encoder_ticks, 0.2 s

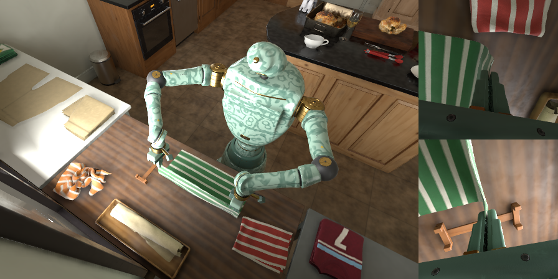R joints 109 49 -116 94 -113 77 -66, 556 -300 931, 18 -1 -98, 98 -1 18, 2. L joints 105 28 -109 90 -117 82 129, 557 137 929, 17 0 -99, 99 -1 17, 3. Torso joints 309. Base. Camera 907 181 1920, -51 -28 -81, -51 86 2
3293,2608,733,3115,759,2926,1292,2,3242,2366,803,3076,720,2981,3519,3,309,0,0,2048

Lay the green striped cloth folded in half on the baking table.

3290,2645,726,3188,718,2908,1347,2,3240,2391,792,3148,686,2964,3582,1,308,0,0,2048
